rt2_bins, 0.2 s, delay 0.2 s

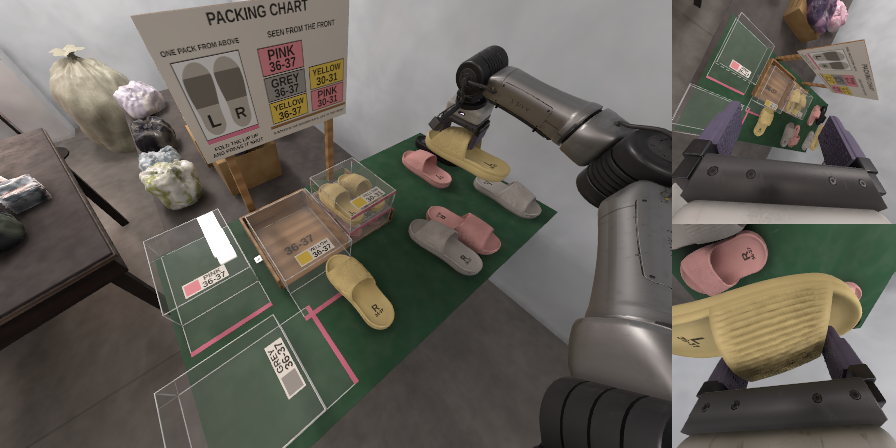R 505 -678 297, 3 -26 -96, 100 5 2, 84. L 505 168 654, 55 -33 -76, 30 -77 56, 94. Base. Head -36 52. Camera 221 -44 660, 50 -36 -79, -59 -81 0

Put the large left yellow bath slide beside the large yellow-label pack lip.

0 139 168 136 130 129 127 53 128 128 128 128 128 128 0 128 128 128 128 128
